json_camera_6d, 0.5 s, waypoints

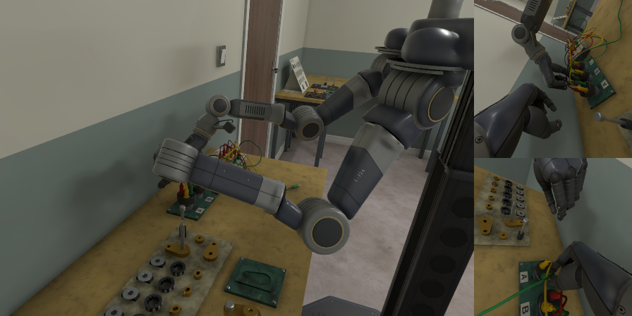R -138 69 917, 1 93 36, -81 22 -55, 0, tips 13 36 126, 16 53 126, 6 44 67, -10 42 59, -22 41 53. L -183 53 785, -52 56 65, -20 66 -72, 8, tips 15 -30 125, 16 -64 125, 7 -43 74, -10 -40 66, -21 -39 60. Base. Camera 1333, 6 -91 -40
{"right": {"position": [-0.138, 0.069, 0.917], "rotation": [0.588, 0.286, -0.757, -0.809, 0.218, -0.546], "gripper": 0.000, "thumb": [0.013, 0.036, 0.126], "index": [0.016, 0.053, 0.126], "middle": [0.006, 0.044, 0.067], "ring": [-0.010, 0.042, 0.059], "little": [-0.022, 0.041, 0.053]}, "left": {"position": [-0.183, 0.053, 0.785], "rotation": [0.833, 0.503, 0.231, -0.199, 0.662, -0.723], "gripper": 0.008, "thumb": [0.015, -0.030, 0.125], "index": [0.016, -0.064, 0.125], "middle": [0.007, -0.043, 0.074], "ring": [-0.010, -0.040, 0.066], "little": [-0.021, -0.039, 0.060]}, "base": [0.000, 0.000, 0.000]}

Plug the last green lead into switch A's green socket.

{"right": {"position": [-0.138, 0.069, 0.917], "rotation": [0.588, 0.286, -0.757, -0.809, 0.218, -0.546], "gripper": 0.009, "thumb": [0.015, 0.030, 0.124], "index": [0.015, 0.065, 0.125], "middle": [0.006, 0.044, 0.077], "ring": [-0.010, 0.040, 0.066], "little": [-0.021, 0.039, 0.059]}, "left": {"position": [-0.183, 0.053, 0.785], "rotation": [0.833, 0.503, 0.231, -0.199, 0.662, -0.723], "gripper": 0.008, "thumb": [0.015, -0.030, 0.125], "index": [0.016, -0.063, 0.125], "middle": [0.006, -0.044, 0.074], "ring": [-0.010, -0.040, 0.066], "little": [-0.021, -0.039, 0.060]}, "base": [0.000, 0.000, 0.000]}
